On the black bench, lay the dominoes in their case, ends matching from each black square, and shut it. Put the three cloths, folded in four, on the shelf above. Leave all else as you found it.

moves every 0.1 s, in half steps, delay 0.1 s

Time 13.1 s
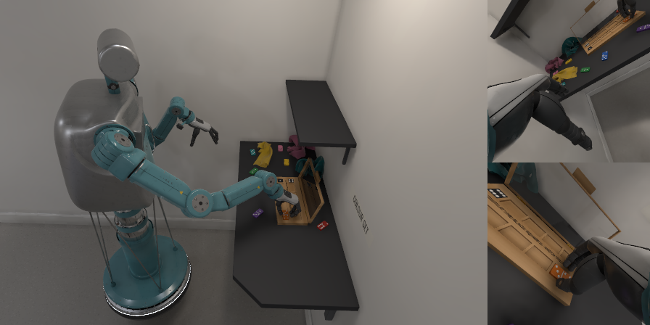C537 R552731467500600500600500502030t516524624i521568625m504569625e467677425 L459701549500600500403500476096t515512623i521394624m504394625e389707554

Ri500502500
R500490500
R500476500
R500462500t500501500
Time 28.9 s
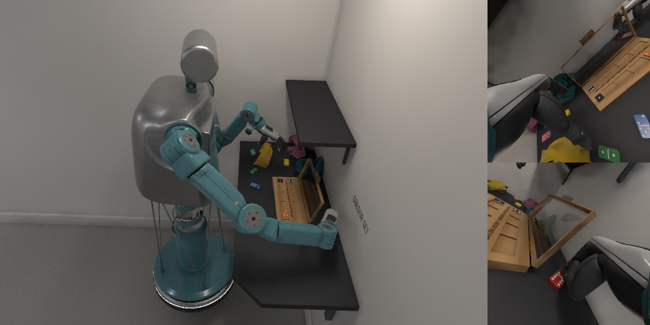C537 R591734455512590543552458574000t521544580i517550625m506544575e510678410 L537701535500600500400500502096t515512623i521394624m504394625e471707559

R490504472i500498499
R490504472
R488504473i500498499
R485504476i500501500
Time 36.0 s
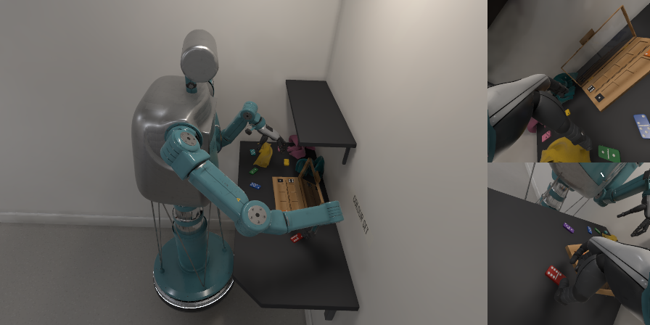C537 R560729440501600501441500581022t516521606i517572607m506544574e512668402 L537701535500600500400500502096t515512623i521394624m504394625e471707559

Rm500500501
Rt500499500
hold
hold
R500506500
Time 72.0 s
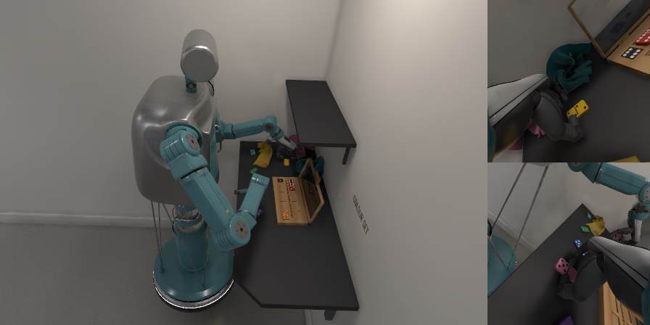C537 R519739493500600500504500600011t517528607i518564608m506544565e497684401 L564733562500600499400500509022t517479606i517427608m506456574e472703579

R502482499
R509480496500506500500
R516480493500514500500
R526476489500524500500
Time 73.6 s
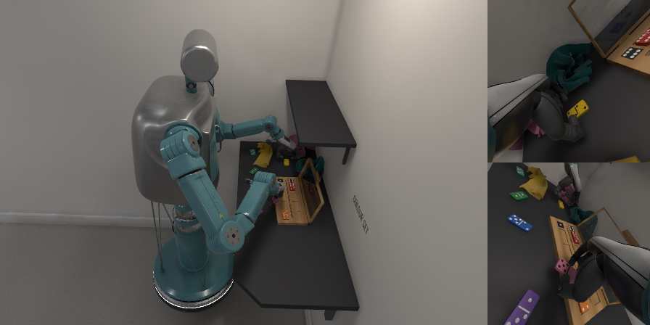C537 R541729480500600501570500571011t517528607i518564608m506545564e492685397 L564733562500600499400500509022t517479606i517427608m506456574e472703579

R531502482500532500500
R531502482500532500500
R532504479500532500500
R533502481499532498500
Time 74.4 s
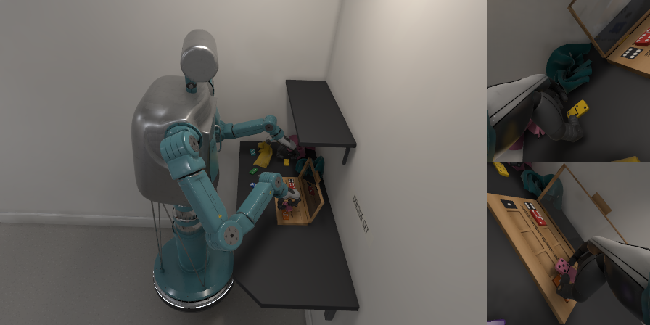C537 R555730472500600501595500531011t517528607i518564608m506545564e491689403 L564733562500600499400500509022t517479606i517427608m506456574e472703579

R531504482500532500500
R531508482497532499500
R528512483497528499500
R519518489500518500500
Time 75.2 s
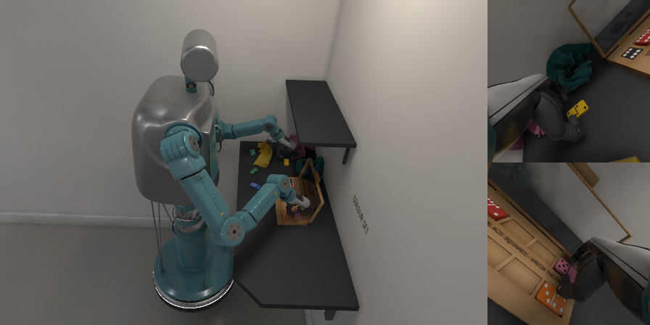C537 R564735466500600500600500502011t517528607i518564608m506545564e493692409 L564733562500600499400500509022t517479606i517427608m506456574e472703579

hold
R500502500
hold
R502504499500502500500
R502504499
R502504499500502500500
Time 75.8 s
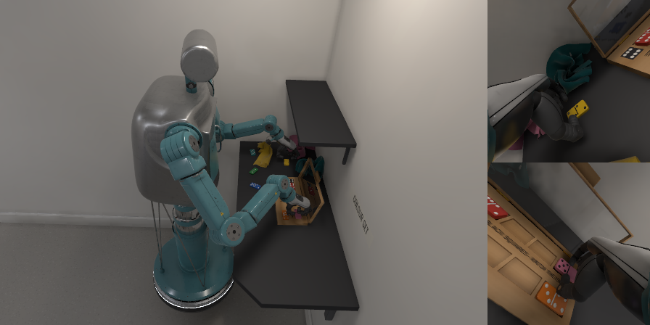C537 R564735466500600500600500502011t517528607i518564608m506545564e493692410 L564733562500600499400500509022t517479606i517427608m506456574e472703579

hold
hold
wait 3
R500502500500502500500
hold
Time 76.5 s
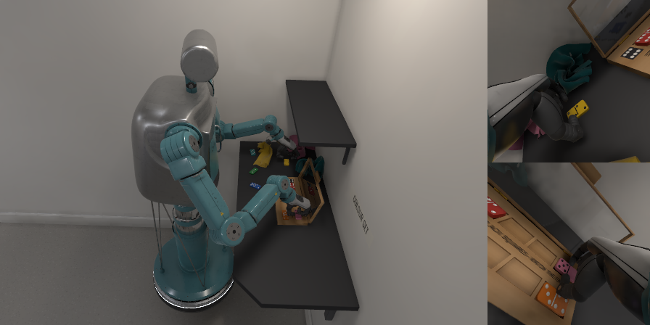C537 R565736466500600500600500501011t517528607i518564608m506545564e493692410 L564733562500600499400500509022t517479606i517427608m506456574e472703579

R500502500
R500504500
hold
R499504498
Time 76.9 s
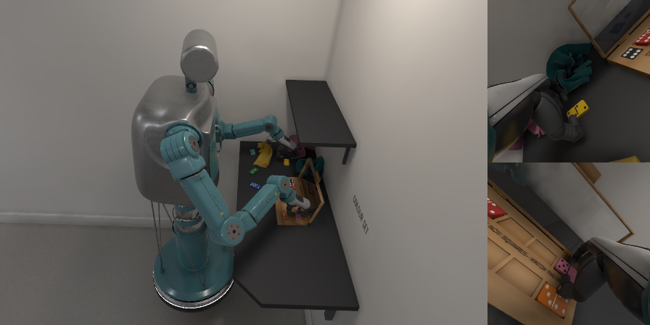C537 R565736466500600500600500500011t517528607i518564608m506545564e492692410 L564733562500600499400500509022t517479606i517427608m506456574e472703579

R500500500
hold
hold
hold
hold
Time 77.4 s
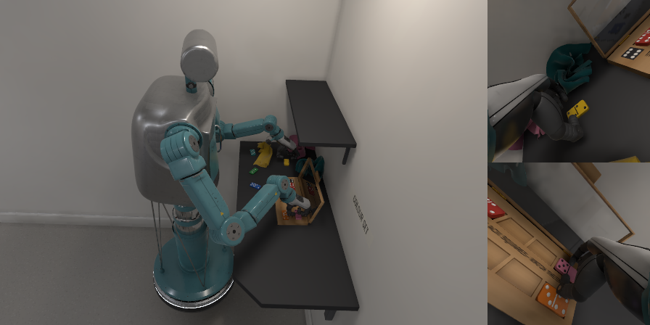C537 R565736466500600500600500500011t517528607i518564608m506545564e493692410 L564733562500600499400500509022t517479606i517427608m506456574e472703579

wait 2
R499500498t499501499i500496498
Rt500501500i500499500
R500500500t500499500i500501500
Rt500498500
Rt500498500i500502500
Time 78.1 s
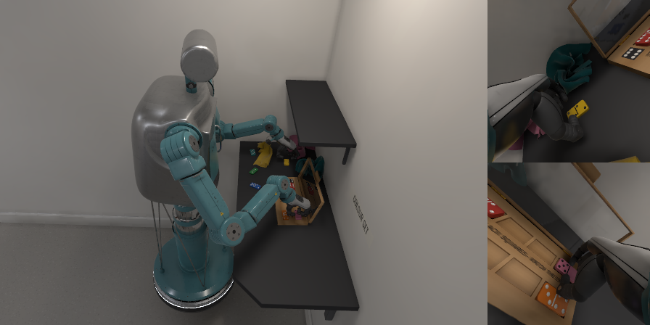C537 R565736466500600500600500500012t517528607i518565608m506545564e492692410 L564733562500600499400500509022t517479606i517427608m506456574e472703579

Rt500497500i500503500
Rt500496500i500504500
Rt500498500i500504500
hold
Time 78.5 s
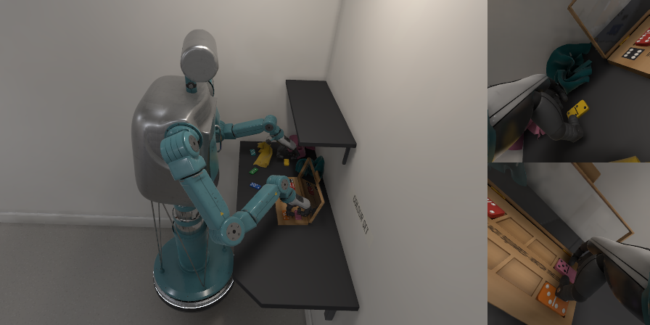C537 R565736466500600500600500500017t517524607i518567608m506545564e492692410 L564733562500600499400500509022t517479606i517427608m506456574e472703579

hold
R500498500
R500486500i499501500
R500474500m500500502
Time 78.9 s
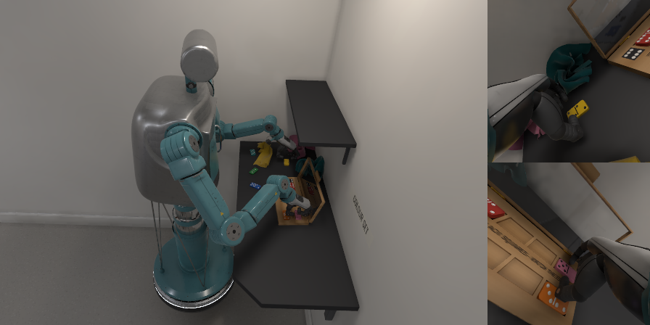C537 R565735466500600500600500500019t517524607i518570608m506545564e493692410 L564733562500600499400500509022t517479606i517427608m506456574e472703579

R493466499i499500500m500499505
R487464499i500499500m500499507
R483464501m500499507
R485468500m500500505
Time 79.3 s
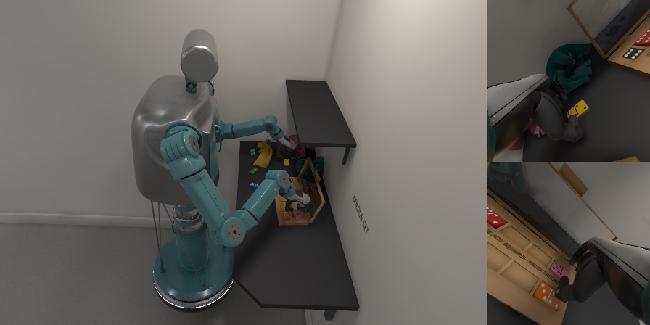C537 R563728466500600500600500500018t517524607i517570608m506544570e493691409 L564733562500600499400500509022t517479606i517427608m506456574e472703579

R489480500
hold
R500500500m500500501
hold
R500502500
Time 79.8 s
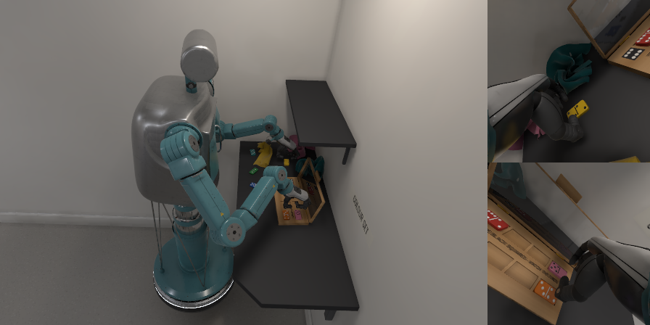C537 R561725466500600500600500500018t517524607i517569608m506544574e493691408 L564733562500600499400500509022t517479606i517427608m506456574e472703579

R498516501
R496532502500496500500
R495538502
R496536500499496498500
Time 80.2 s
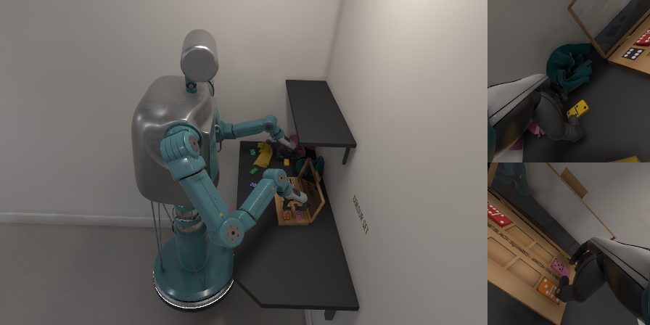C537 R561729466500600500600500501018t517524607i517569608m506544574e492692408 L564733562500600499400500509022t517479606i517427608m506456574e472703579

R496522502
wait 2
R500500500
hold
R500502500
R500506500
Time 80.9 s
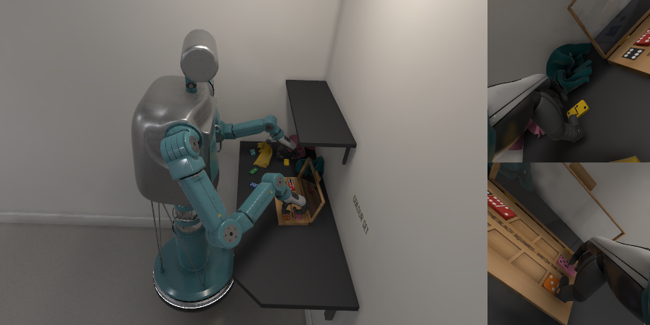C537 R560733467500600500600500503018t517524607i517569608m506544574e490693408 L564733562500600499400500509022t517479606i517427608m506456574e472703579

R500506500
R500506500
R500506500
R500506500501500502500
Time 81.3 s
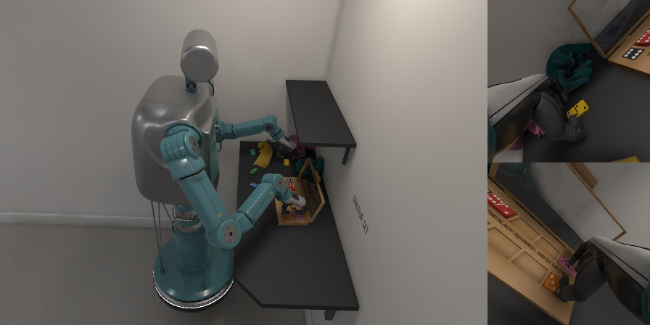C537 R560734466500600500600500503018t517524607i517569608m506544574e490693408 L564733562500600499400500509022t517479606i517427608m506456574e472703579

R500506500
R500508500
R500500500
hold
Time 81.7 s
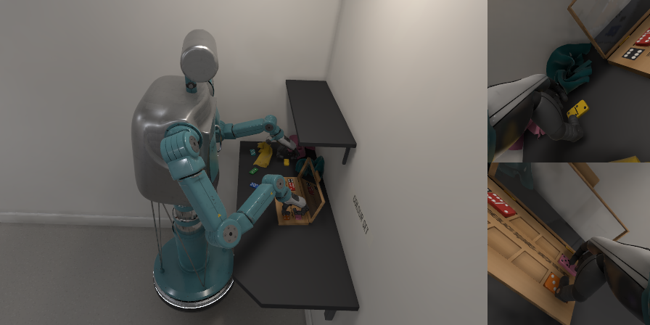C537 R560735466500600500600500503017t517524607i517569607m506544574e490693408 L564733562500600499400500509022t517479606i517427608m506456574e472703579

hold
hold
hold
Ri499501501
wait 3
R502502499
hold
R503502501
R503502501
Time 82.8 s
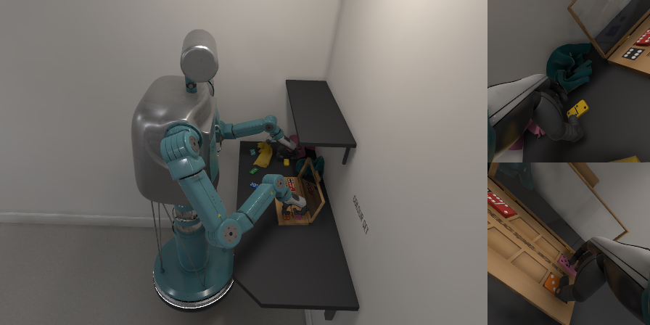C537 R560734466500600500600500503018t517524607i517569608m506544574e490693408 L564733562500600499400500509022t517479606i517427608m506456574e472703579

R502502499500498500500
R500502500
R500502500
Ri500501500
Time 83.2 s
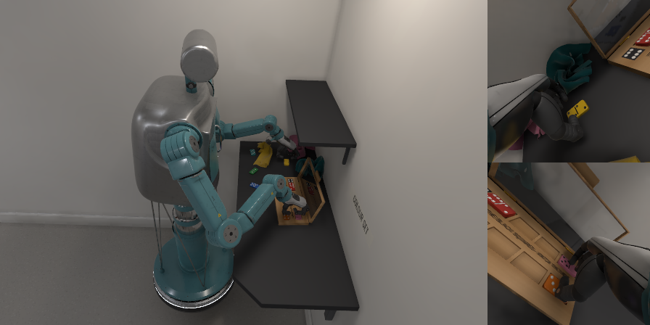C537 R561734467500600500600500503018t517524607i517570608m506544574e490693408 L564733562500600499400500509022t517479606i517427608m506456574e472703579

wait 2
R504500500
R506498499499500498500
R511498500501500493500
R512498501501500488500
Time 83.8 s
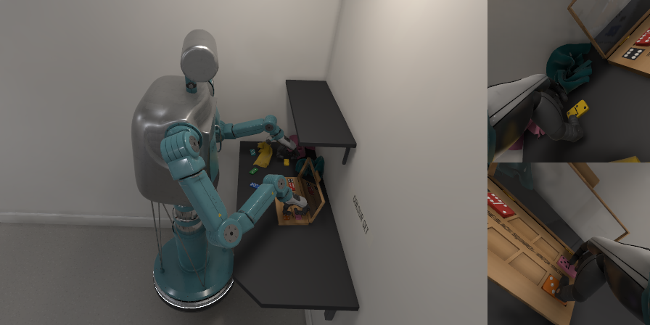C537 R562734467501600500600499504018t517524607i517570608m506544574e490693409 L564733562500600499400500509022t517479606i517427608m506456574e472703579

R511500500501502487500i500499500
R511502500500502485500
R511502500501500487500
R509500500500500491500
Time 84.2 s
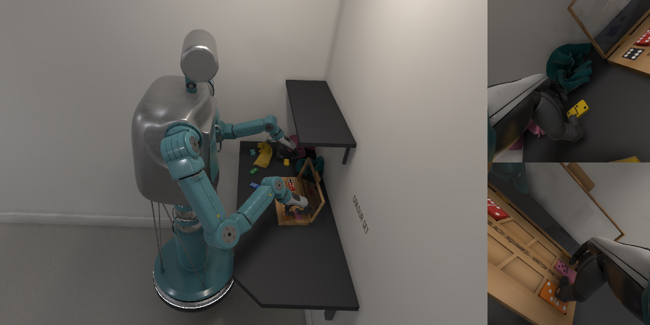C537 R565734467511599500599489503018t517524607i517569608m506544574e489694408 L564733562500600499400500509022t517479606i517427608m506456574e472703579

hold
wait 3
R502500499
R504500500
R504500500
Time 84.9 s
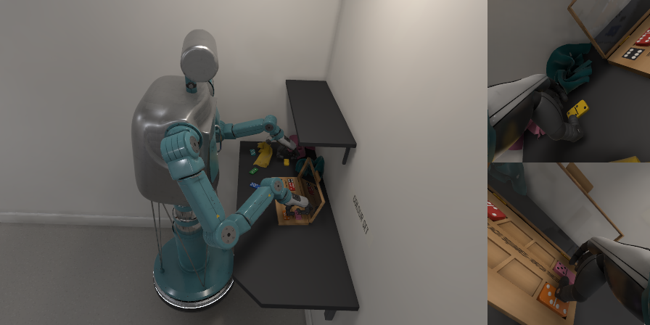C537 R566734467514599501599486503018t517524607i517569608m506544574e488694409 L564733562500600499400500509022t517479606i517427608m506456574e472703579

R504500500
R504500500t500501499
R504500500
R504500500499498498500
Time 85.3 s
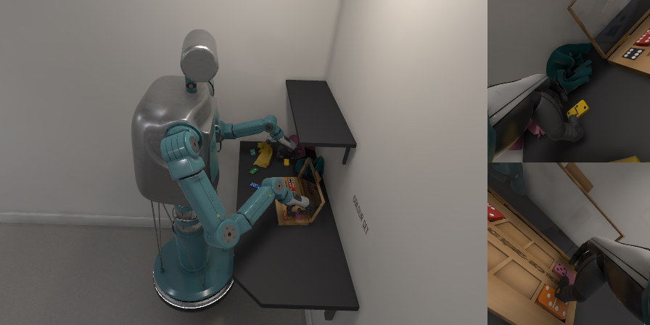C537 R567734467514599501599486503018t517524607i517569608m506544574e489694409 L564733562500600499400500509022t517479606i517427608m506456574e472703579

R504500500
hold
hold
hold
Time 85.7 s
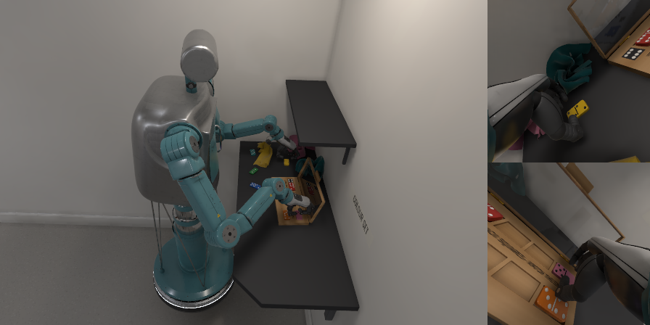C537 R567734467514599500599486503017t517525606i517569608m506544574e489694409 L564733562500600499400500509022t517479606i517427608m506456574e472703579

hold
R497488499t499500501
R491476495t499497501i500503500
R482472484499496503500t499496500i499504500
R470474472499494507500
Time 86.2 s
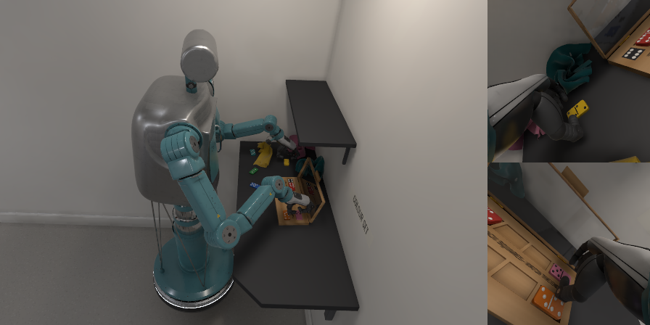C537 R566731466514599500599486504019t517523607i517571608m506544574e489693408 L564733562500600499400500509022t517479606i517427608m506456574e472703579

R461476463499492507500
R458480460499490507500
R455484459500490509500
R457484458500490509500e476466443
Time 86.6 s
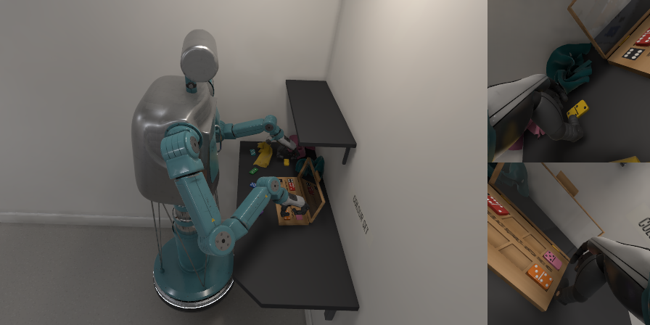C537 R558726458509600500599491510023t516521606i516573608m506544574e485690399 L564733562500600499400500509022t517479606i517427608m506456574e472703579

R457484458499490507500e476462441
R455484459499490507500
R454484457500490509500
R459484457500490509500
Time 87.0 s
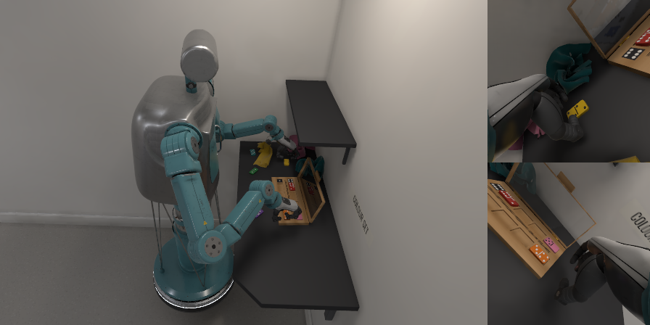C537 R548723449504600500598496518023t516521606i516573608m506544574e479682386 L564733562500600499400500509022t517479606i517427608m506456574e472703579

R466488467499492507500
R476490476500494504500
R488496488
hold
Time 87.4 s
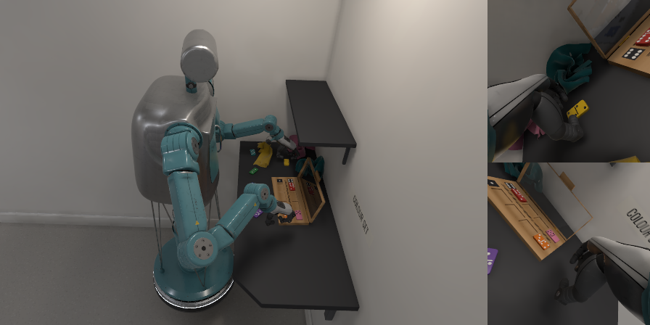C537 R541720442500600500597500523023t516521606i516573608m506544574e474674378 L564733562500600499400500509022t517479606i517427608m506456574e472703579

R500500500
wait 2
L500504500
L500508500
L497514499
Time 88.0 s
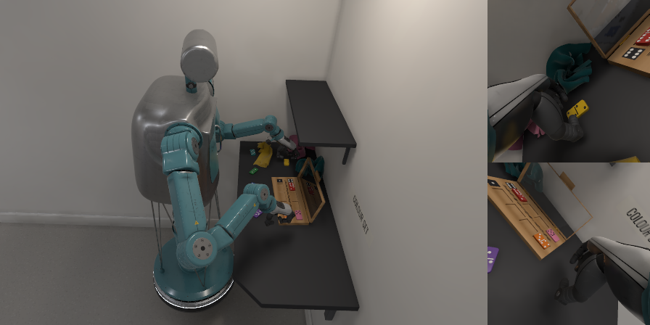C537 R541720442499600500597501523023t516521606i516573608m506544574e474673377 L564733562500600499400500509022t517479606i517427608m506456574e472703579

L497518499502500499500
L500518500
L500518500
L500516500
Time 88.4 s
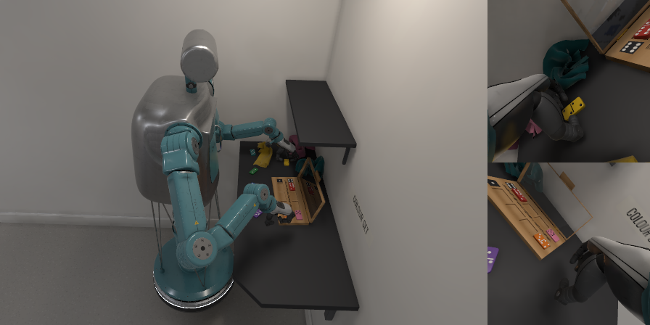C537 R541720442500600500597500523023t516521606i516573608m506544574e474673377 L564737562500600500400500509022t517479606i517427608m506456574e471704579

L500512500
hold
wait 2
Lt500495500i500505500
hold
